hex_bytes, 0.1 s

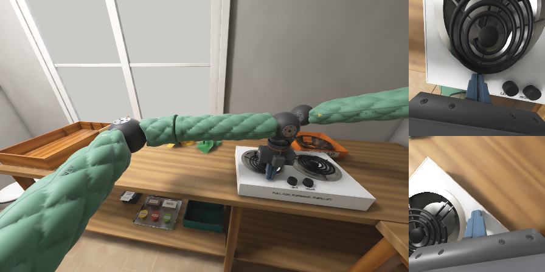R 350 377 593, -25 94 25, 69 -1 72, 0. L 249 376 396, 0 100 0, 99 0 -16, 2. Base. Camera 462, 0 46 89, 100 0 0

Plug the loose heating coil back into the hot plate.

800800800800800800FFF83A7F0803800800800FF9800800800
